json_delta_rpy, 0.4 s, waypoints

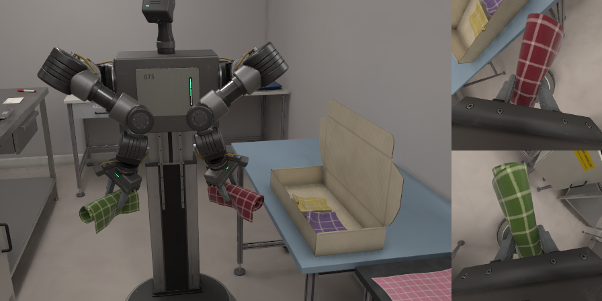R 408 -182 176, -28 -33 -90, -62 -65 44, 45. L 410 174 176, -28 34 -90, 65 -63 -44, 45. Base. Camera 1686 -25 776, -93 13 -34, 14 99 -1

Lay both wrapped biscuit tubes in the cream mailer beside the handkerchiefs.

{"right": {"position": {"x": -0.4, "y": 0.0, "z": 0.5}, "grip": 0.37}, "left": {"position": {"x": -0.4, "y": -0.1, "z": 0.5}, "grip": 0.36}, "base": {"forward": 13.8, "left": 0.0, "turn_left": 0.0}}
